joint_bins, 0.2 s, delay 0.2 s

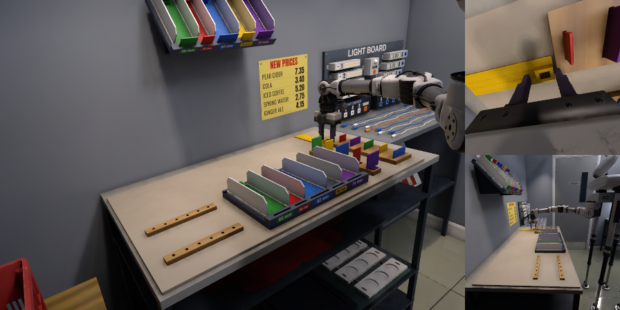R joints 48 94 -99 52 -81 85 93, 868 -258 38, 0 1 -100, -100 0 0, 49. Torso joints 638. Base. Camera -8 740 484, 81 -47 -36, -53 -84 -9

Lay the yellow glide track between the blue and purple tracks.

123 127 128 120 128 129 125 113 128 128 128 128
